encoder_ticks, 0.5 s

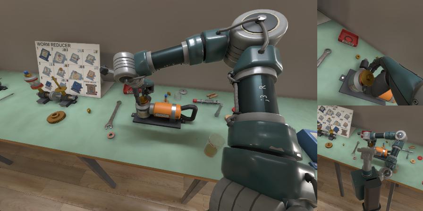R joints 128 41 -124 111 -101 87 -68, 538 -192 990, -1 0 -100, 67 -74 0, 47, tips 15 15 124, 24 77 126, 6 77 125, -10 40 66, -21 39 59. Torso joints 607. Base. Head -30 42. Camera 126 -45 1335, 64 -37 -67, -50 -87 0
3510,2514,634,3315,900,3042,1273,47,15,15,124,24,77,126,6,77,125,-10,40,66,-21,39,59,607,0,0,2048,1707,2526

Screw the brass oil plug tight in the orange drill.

3509,2514,634,3315,901,3042,1274,28,19,60,109,22,54,120,5,55,118,-10,40,62,-20,40,56,607,0,0,2048,1708,2526
